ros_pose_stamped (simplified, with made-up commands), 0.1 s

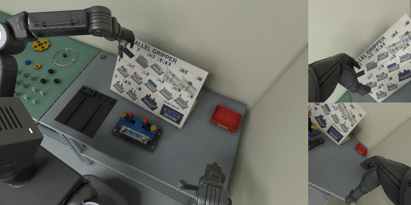R 342 -426 171, 0 0 -100, 100 0 0, 81, tips 13 -10 103, 18 89 104, 3 90 105, -11 90 102, -24 88 86. L 571 45 321, 0 0 -100, -100 1 0, 36, tips 13 -4 105, 13 -68 105, 5 -37 62, -9 -33 56, -18 -33 50. Base. Camera 103 -331 876, 49 25 -84, 52 -85 6
right_pose: {position: {x: 0.3422, y: -0.4255, z: 0.1706}, orientation: {x: -0.707, y: -0.707, z: 0.000, w: 0.002}}
right_gripper: {position: 0.0806}
right_thumb: {thumb_x: 0.0125, thumb_y: -0.0104, thumb_z: 0.1033}
right_index: {index_x: 0.0178, index_y: 0.0890, index_z: 0.1043}
right_middle: {middle_x: 0.0033, middle_y: 0.0896, middle_z: 0.1053}
right_ring: {ring_x: -0.0106, ring_y: 0.0899, ring_z: 0.1022}
right_little: {little_x: -0.0237, little_y: 0.0878, little_z: 0.0858}
left_pose: {position: {x: 0.5707, y: 0.0449, z: 0.3205}, orientation: {x: -0.704, y: 0.710, z: 0.000, w: 0.002}}
left_gripper: {position: 0.0356}
left_thumb: {thumb_x: 0.0129, thumb_y: -0.0045, thumb_z: 0.1049}
left_index: {index_x: 0.0130, index_y: -0.0684, index_z: 0.1053}
left_middle: {middle_x: 0.0049, middle_y: -0.0369, middle_z: 0.0622}
left_ring: {ring_x: -0.0086, ring_y: -0.0333, ring_z: 0.0561}
left_little: {little_x: -0.0179, little_y: -0.0329, little_z: 0.0500}
base: {forward: 0.0000, left: 0.0000, turn_left: 0.000}

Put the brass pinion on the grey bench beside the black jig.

right_pose: {position: {x: 0.3422, y: -0.4255, z: 0.1705}, orientation: {x: -0.707, y: -0.707, z: 0.000, w: 0.002}}
left_pose: {position: {x: 0.5722, y: 0.1103, z: 0.2869}, orientation: {x: -0.698, y: 0.716, z: 0.000, w: 0.002}}
left_gripper: {position: 0.0255}
left_thumb: {thumb_x: 0.0129, thumb_y: -0.0145, thumb_z: 0.1049}
left_index: {index_x: 0.0130, index_y: -0.0644, index_z: 0.1053}
left_ring: {ring_x: -0.0086, ring_y: -0.0333, ring_z: 0.0560}
left_little: {little_x: -0.0176, little_y: -0.0333, little_z: 0.0496}
